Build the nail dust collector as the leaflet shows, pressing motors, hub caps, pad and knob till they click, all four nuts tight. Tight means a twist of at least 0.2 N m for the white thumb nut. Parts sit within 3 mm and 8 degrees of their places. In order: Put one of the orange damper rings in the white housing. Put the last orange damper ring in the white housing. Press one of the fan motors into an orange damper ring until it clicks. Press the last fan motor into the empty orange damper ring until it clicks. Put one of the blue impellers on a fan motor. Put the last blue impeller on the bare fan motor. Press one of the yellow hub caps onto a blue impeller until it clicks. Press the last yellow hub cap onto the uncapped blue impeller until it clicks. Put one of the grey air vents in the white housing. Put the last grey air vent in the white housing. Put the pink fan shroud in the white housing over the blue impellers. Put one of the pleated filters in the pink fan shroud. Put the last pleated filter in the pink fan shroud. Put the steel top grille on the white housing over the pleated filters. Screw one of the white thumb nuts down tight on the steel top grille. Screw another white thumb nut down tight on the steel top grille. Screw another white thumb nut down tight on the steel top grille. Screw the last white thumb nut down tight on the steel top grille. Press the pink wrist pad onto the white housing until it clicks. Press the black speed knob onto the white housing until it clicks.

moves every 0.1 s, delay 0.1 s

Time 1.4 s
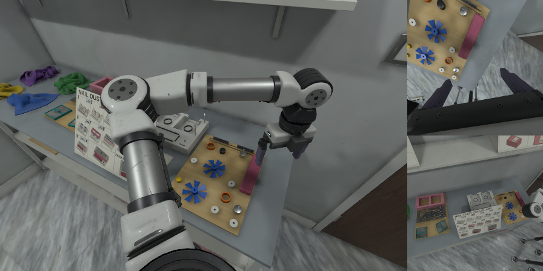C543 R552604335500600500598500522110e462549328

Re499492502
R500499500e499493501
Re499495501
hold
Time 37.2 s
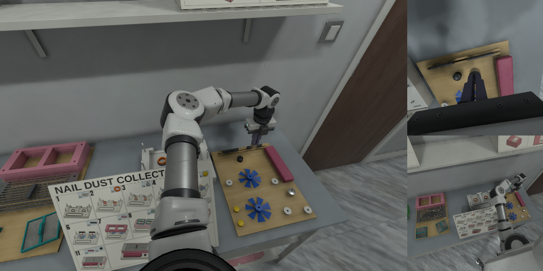C543 R549642391500600500598500521005e480561336

R446500497
R446500497
R447500497
R447500497
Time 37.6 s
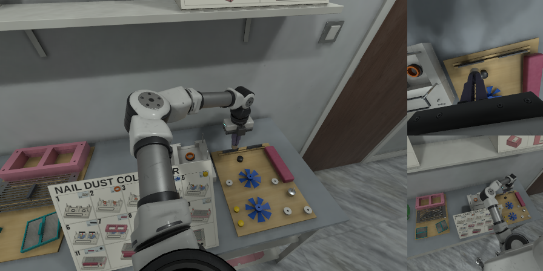C543 R526642389500600500598499521005e462558330

R447500497
R446500497
R447500496e469494481
R447500497
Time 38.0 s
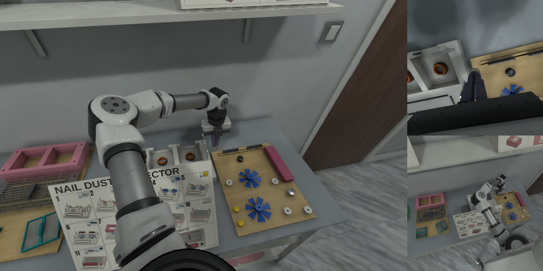C543 R507642388500600500598499521005e451557324

R448501497
R451506497
R458512497
R474516498
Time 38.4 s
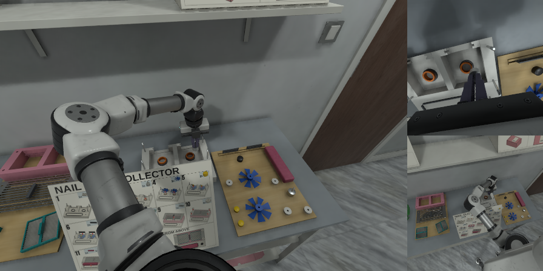C543 R486644387500600500598500521005e439556316

R490517500
R499512500
R500506500
hold
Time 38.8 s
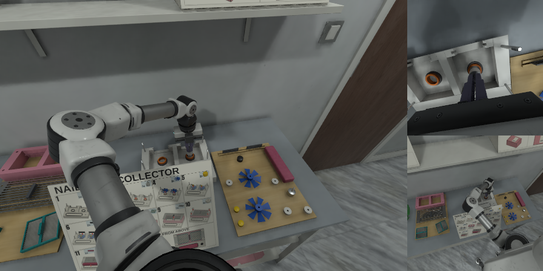C543 R481650386500600500598500521005e436560314

hold
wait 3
R501505500
R501510500
R500511500
